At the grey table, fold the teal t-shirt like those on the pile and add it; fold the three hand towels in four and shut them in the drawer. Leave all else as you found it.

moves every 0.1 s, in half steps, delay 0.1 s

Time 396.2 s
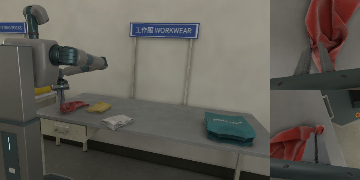C513 R350623623500600500425500434004e429534643 L339626658521598501598479504019e248532678

hold
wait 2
L501502498
L503506497500500500493
L503508497
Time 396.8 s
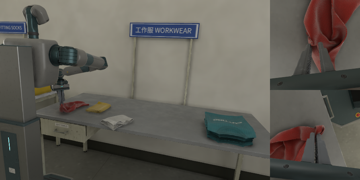C513 R350623623500600500425500434004e429534643 L340626658521598501598479504013e248532678

L503506497
L501504498
hold
hold
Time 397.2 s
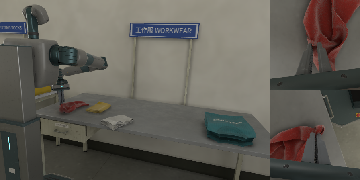C513 R350623623500600500425500434004e429534643 L340627658521598501598479504013e249533678

L501498498500500500495
hold
L501498498501500502495
L501498498501500502495
